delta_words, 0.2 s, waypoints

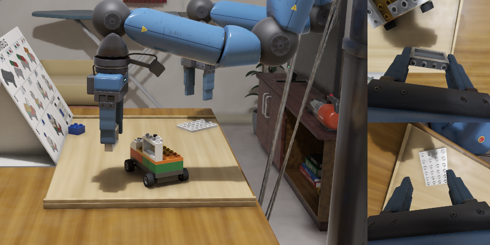R 49 378 1639, 0 100 0, 66 0 -75, 62. L -134 352 1162, -1 100 0, -9 0 -100, 62. Base. Camera 482, 1 27 96, 100 -2 0

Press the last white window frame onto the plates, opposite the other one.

R right 0 L right 93 up 27 away 43 ccw 25 close 11 B500500500
